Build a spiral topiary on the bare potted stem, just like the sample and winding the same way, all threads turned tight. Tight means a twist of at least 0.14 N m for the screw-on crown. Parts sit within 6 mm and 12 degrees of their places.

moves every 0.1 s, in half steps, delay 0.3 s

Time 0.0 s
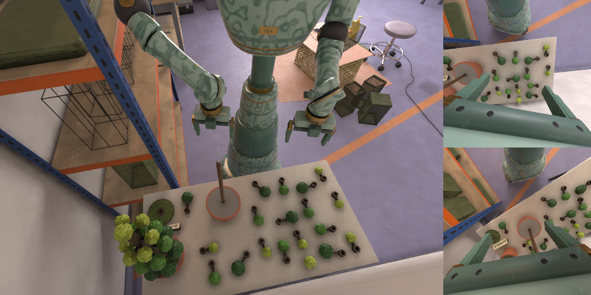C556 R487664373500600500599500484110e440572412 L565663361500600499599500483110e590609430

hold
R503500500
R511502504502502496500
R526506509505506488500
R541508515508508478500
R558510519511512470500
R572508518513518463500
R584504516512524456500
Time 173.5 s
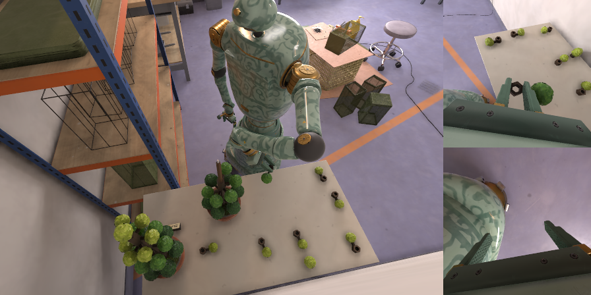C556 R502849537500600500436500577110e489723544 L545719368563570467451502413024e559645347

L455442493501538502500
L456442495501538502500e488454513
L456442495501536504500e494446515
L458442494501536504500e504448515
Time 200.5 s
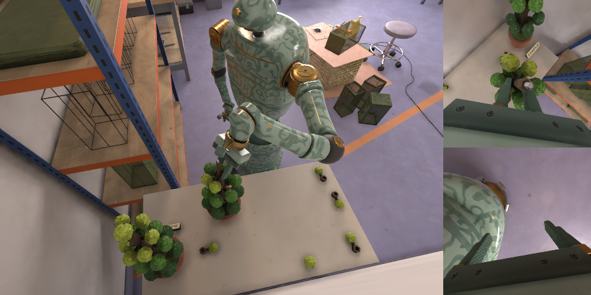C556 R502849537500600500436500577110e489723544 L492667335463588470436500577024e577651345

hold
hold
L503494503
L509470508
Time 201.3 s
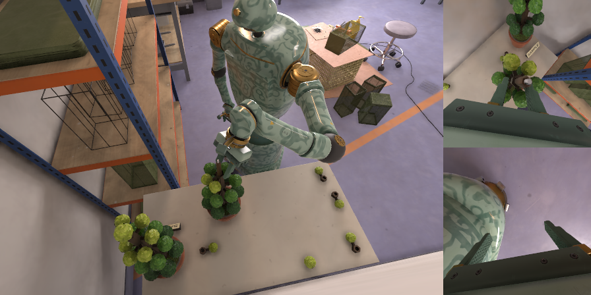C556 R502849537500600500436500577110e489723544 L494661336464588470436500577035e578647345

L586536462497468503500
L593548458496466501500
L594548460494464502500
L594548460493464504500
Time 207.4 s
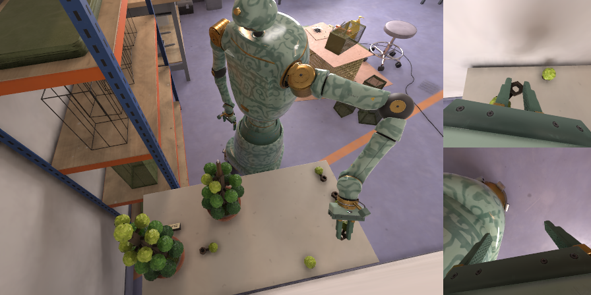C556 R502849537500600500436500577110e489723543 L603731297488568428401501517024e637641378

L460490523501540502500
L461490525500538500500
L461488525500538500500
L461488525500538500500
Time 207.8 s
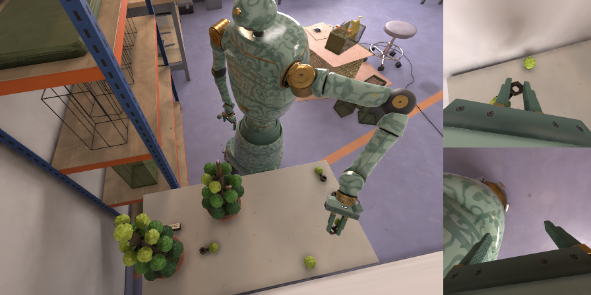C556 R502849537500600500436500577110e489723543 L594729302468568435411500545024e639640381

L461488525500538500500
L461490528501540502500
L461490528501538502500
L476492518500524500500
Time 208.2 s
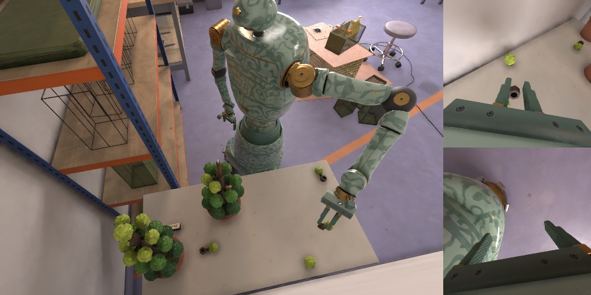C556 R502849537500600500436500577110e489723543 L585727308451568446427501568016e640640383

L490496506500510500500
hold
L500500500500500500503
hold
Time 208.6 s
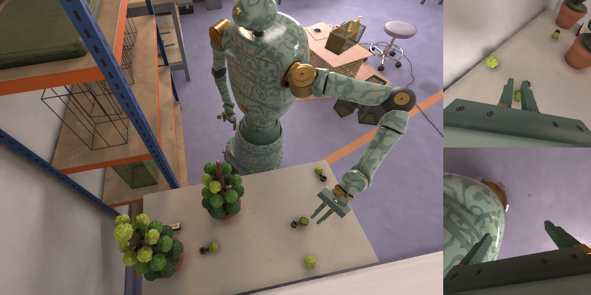C556 R502849537500600500436500577110e489723543 L580725311442569456441501580016e641641383

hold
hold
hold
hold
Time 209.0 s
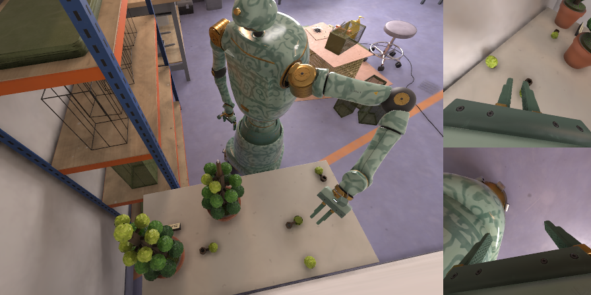C556 R502849537500600500436500577110e489723543 L580725311441569457441501581019e641641383

hold
L488516510498512504540
L476536521495526509540
L467548526495530512540
L464550528496526511510
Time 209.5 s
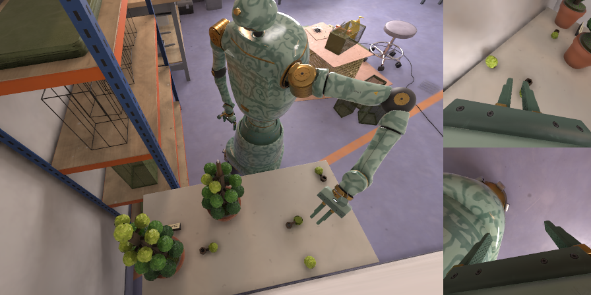C556 R502849537500600500436500577110e489723543 L579727312439568458444500583021e641643383

L470540523507508512500
L480526514524486513500
L491514508548462520500
L497504503566444528500
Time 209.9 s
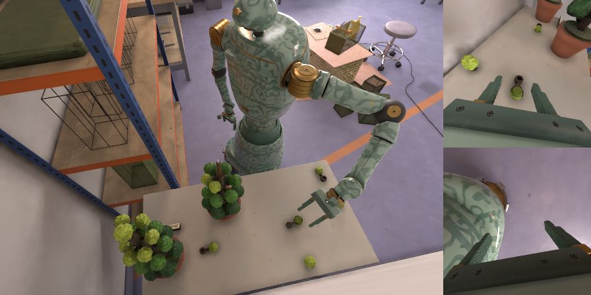C556 R502849537500600500436500577110e489723543 L572737317427561468458496591062e641656383

L500500500575436533500
L500500500578434534500
L500500500577434532500
L500498500575434533500
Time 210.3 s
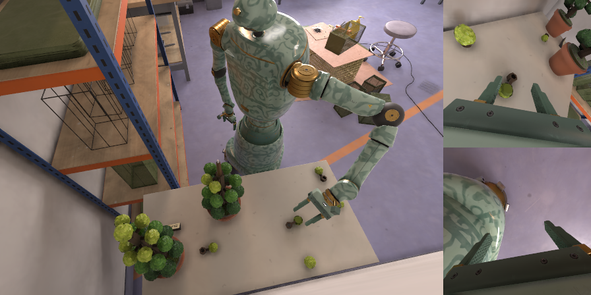C556 R502849537500600500436500577110e489723543 L571738318427561469435451558062e639654379

L500498500575434533500
L500500500575434533500
L498500501575436533500
L498498501576436535500
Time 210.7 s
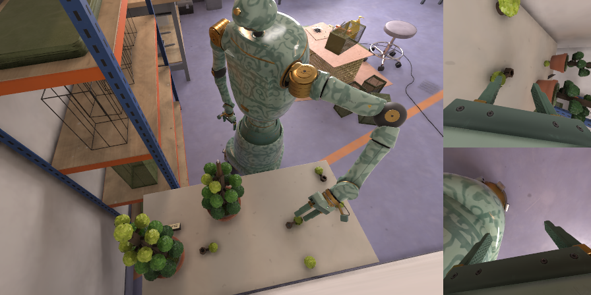C556 R502849537500600500436500577110e489723543 L571738318428562469440422486062e636650376

L500498500575434533500
L500500500577434532500
L500500500576436535500
L500504500572438533500
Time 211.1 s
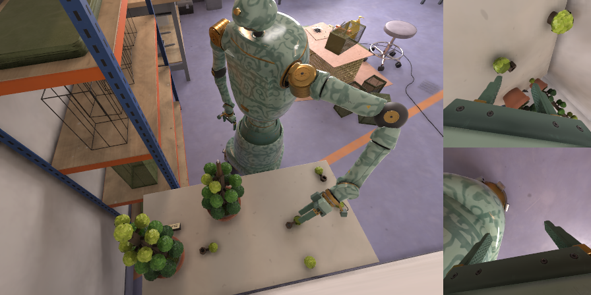C556 R502849537500600500436500577110e489723543 L571738318428562469482439423062e634647373

L501524502555452525500
L501546502536470514500
L500556500521482509500
L500554500514488507500
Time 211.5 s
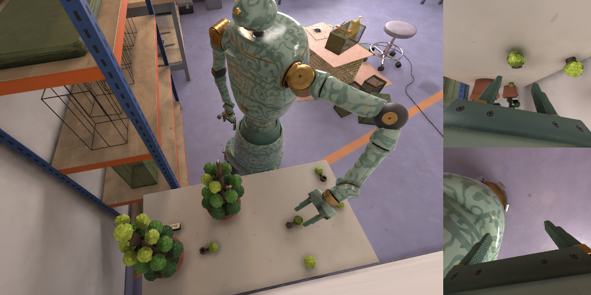C556 R502849537500600500436500577110e489723543 L571739318427561469526483405062e632645371

L500540500507494502500
L501528502
hold
L500504500
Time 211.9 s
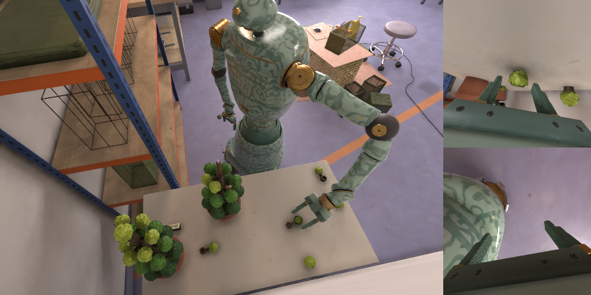C556 R502849537500600500436500577110e489723543 L571752318427561469539500408062e626653364

hold
hold
L500498500500500500497
hold
L500498500500500500497
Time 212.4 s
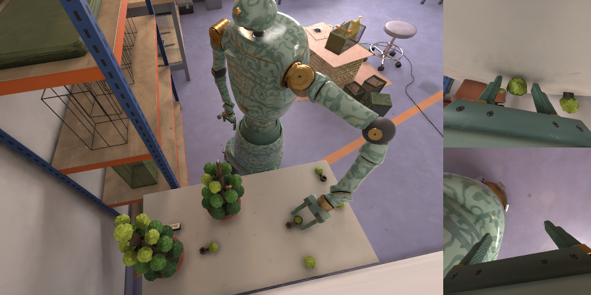C556 R502849537500600500436500577110e489723543 L571754318428562469539500408062e624654364

hold
L501500502500500500497
hold
L500500500500500500497
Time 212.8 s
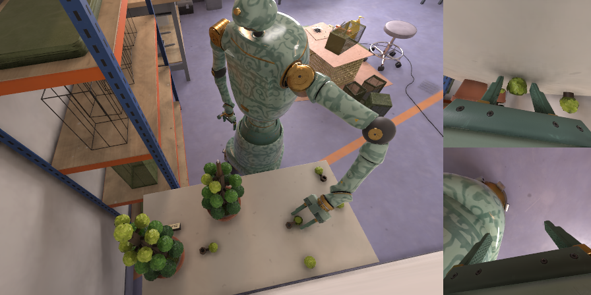C556 R502849537500600500436500577110e489723543 L571753318428562469539500408056e625654364

hold
L500498500500500500497
hold
L500498500500500500497
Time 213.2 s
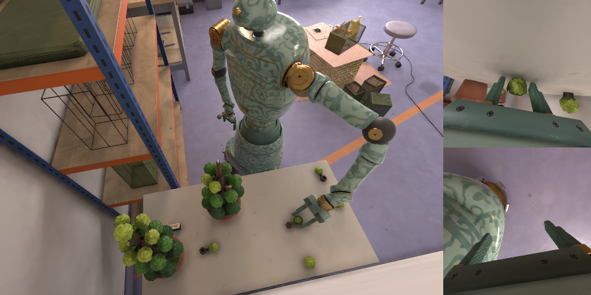C556 R502849537500600500436500577110e489723543 L571754318428562469539500408050e624654364

hold
L500500500500500500497
hold
L501500502500500500497
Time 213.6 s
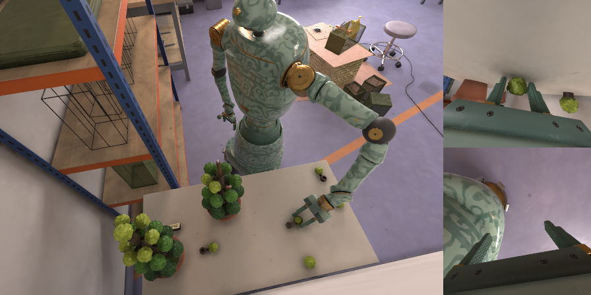C556 R502849537500600500436500577110e489723543 L571753318428562469539500408044e625654364

hold
L500498500500500500497
hold
L500498500498500501497
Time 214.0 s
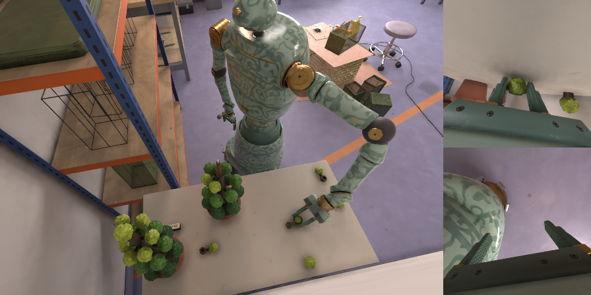C556 R502849537500600500436500577110e489723543 L571753318428562469539500408039e625654364

L500488500
L497476500499502498500
L485462489489510493500
L471456475479518491500
L452456459475522489500
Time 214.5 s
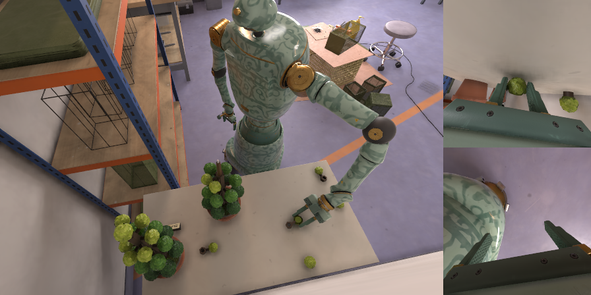C556 R502849537500600500436500577110e489723543 L571752318427561469539500408039e626653365

L438460442473522489500
L429466434473522489500
L426474434473522489500
L432480437473522489500
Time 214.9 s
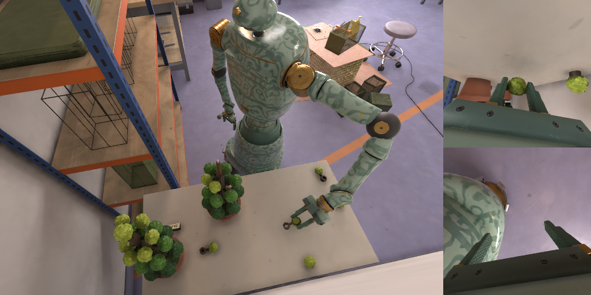C556 R502849537500600500436500577110e489723543 L563743312428562469526483405039e626651364

L437486443473522489500
L450492456474522488500
L466494469470526486500
L484496484451540479500
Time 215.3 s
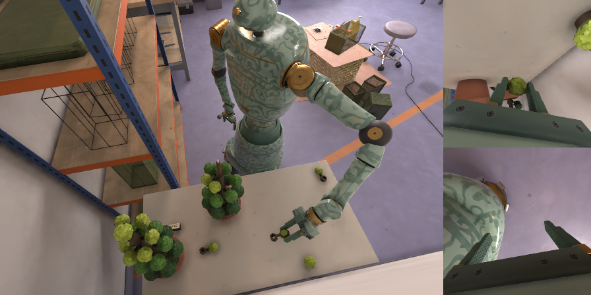C556 R502849537500600500436500577110e489723543 L549738299427561469510465407039e620655360

L495498497431558471500
L501500502422564466500
L501500502422564466500
L500498500424566465500
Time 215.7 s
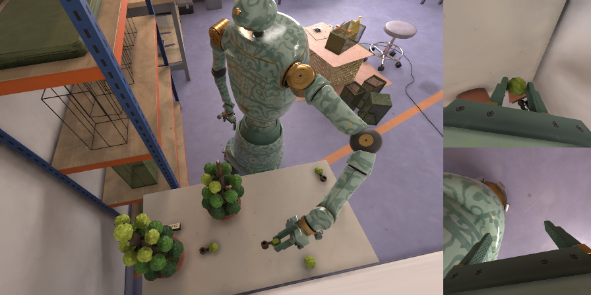C556 R502849537500600500436500577110e489723543 L541737292427561469478437426039e614660357

L500498500422566463500
L500498500421566465500
L501500502422568466500
L501500502422568466500e499498498
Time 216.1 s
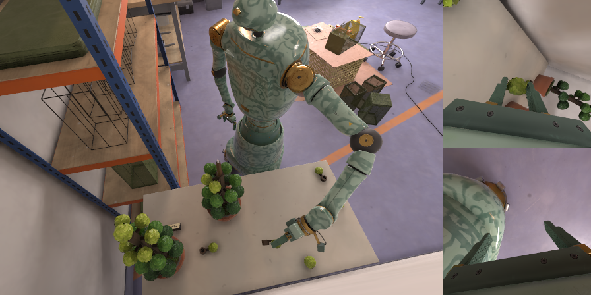C556 R502849537500600500436500577110e489723543 L541737292427562469441421482039e614660357

L500498500422566466500
L499496498422566466500
L501500502428562467500
L500500500455540480500
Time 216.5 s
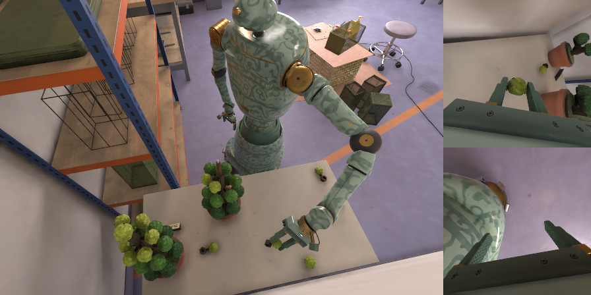C556 R502849537500600500436500577110e489723544 L541737292427561469436456563039e615660357

L500498500484514493500
hold
hold
L505512503498500507500
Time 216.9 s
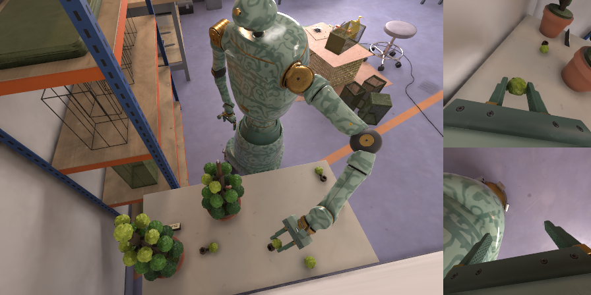C556 R502849537500600500436500577110e489723544 L541737292427562470461499592039e615661357

L509524505495502509500
L518526506495500507500
L523522509
L534518516
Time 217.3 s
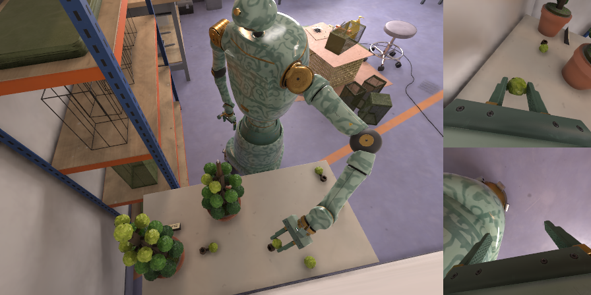C556 R502849537500600500436500577110e489723544 L541738292426560469461500592039e615661357

L542518519
L541520518
L535524517
L527526514
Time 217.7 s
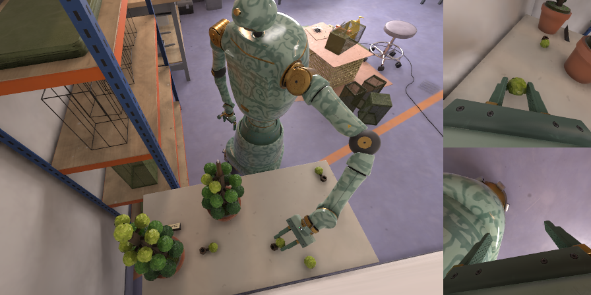C556 R502849537500600500436500577110e489723544 L547743294425557468461500592039e616663358

L522528510
L516524507
L512520505
L507514505
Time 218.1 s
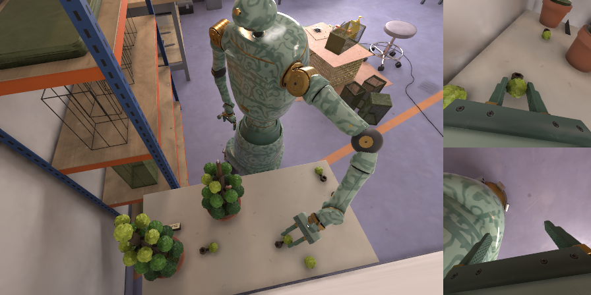C556 R502849537500600500436500577110e489723544 L555749298425557468461500592039e618664360

L505510503
hold
L501502502
hold
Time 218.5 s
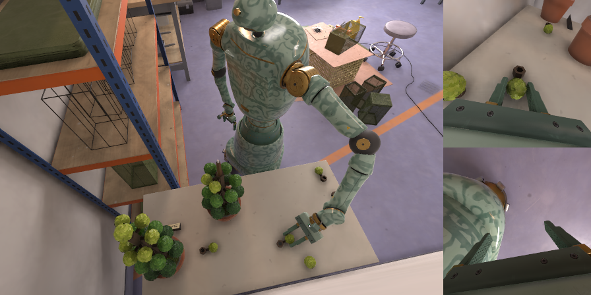C556 R502849537500600500436500577110e489723544 L557753299424557468461500592039e617666360

hold
L500498500500502500511
hold
L500500500500500500500
